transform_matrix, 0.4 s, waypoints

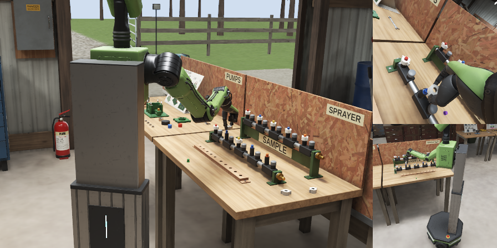R 690 -366 135, 0 0 -100, 87 -50 0, 14, tips 15 27 124, 15 68 125, 7 44 65, -10 42 58. Base. Camera -1494 -506 743, 95 16 -27, 17 -99 2
matrix: 0.500 0.866 0.001 0.690 0.866 -0.500 0.001 -0.366 0.001 0.001 -1.000 0.135; gripper: 0.014; thumb: 0.015 0.027 0.124; index: 0.015 0.068 0.125; middle: 0.007 0.044 0.065; ring: -0.010 0.042 0.058
base: 0.000 0.000 0.000

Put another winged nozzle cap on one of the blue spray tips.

matrix: 0.469 0.883 0.001 0.697 0.883 -0.469 0.001 -0.357 0.001 0.001 -1.000 0.130; gripper: 0.000; thumb: 0.015 0.032 0.123; index: 0.016 0.063 0.124
